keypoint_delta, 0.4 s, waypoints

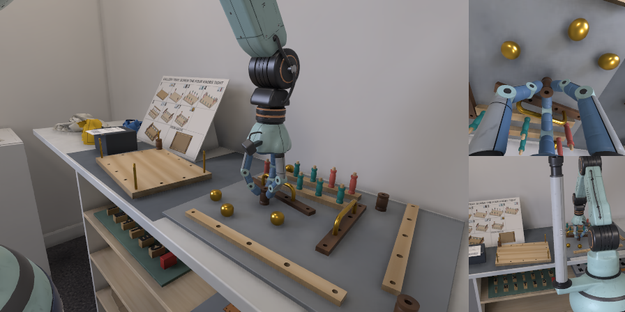R 76 240 538, 0 100 0, -49 0 87, 16, tips 0 -17 146, 14 8 146, -14 8 146. Base. Camera 284, 1 30 96, 100 -3 0

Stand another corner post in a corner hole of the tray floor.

R500470500492500513507500487t500510495i486493492m513492493 B500500500
